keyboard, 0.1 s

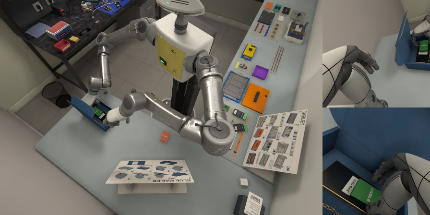R -490 1041 557, 0 100 -2, -57 -2 -82, 47, tips 13 17 134, 26 80 135, 7 81 135, -11 47 60. L -221 760 336, -1 100 0, 99 1 14, 71, tips 12 -8 134, 26 -95 135, 7 -95 135, -11 -43 72. Base. Camera 1092, 0 87 49, 100 0 0

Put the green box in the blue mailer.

R> d4 r20 q1 z16 thumb 0 -3 -1 index 0 4 0 middle 0 4 0 ring 0 -2 3 L> x1
